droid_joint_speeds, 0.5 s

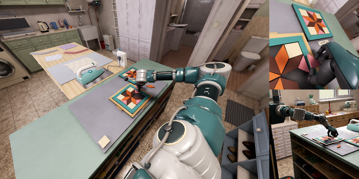R joints 43 93 -61 113 46 -66 85, 437 -490 63, -1 0 -100, 65 -76 -1, 17, tips 17 25 107, 17 67 108, 6 45 63, -10 42 56, -22 42 51. Torso joints 729. Base. Head -48 44. Camera 106 -67 574, 48 -54 -70, -75 -66 0

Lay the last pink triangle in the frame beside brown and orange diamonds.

[-0.01, -0.08, 0.04, -0.10, 0.25, 0.53, -0.94, 0.98, 0.000, 0.000, 0.000, 0.000, 0.000, 0.000, 0.000, 0.000, 0.000, 0.000, 0.000, 0.000, 0.000, 0.000, 0.000, 0.000, 0.000, 0.000, 0.000, 0.00, 0.00]
